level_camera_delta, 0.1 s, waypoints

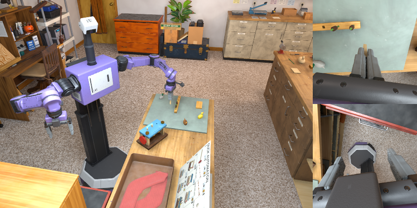R -499 796 917, 0 100 0, -97 0 -25, 94. L 101 969 1520, 0 100 1, -45 1 -90, 7. Base. Camera 1130, 0 56 83, 100 1 0

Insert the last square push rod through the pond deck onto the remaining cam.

R500500499 L469485421500513500493
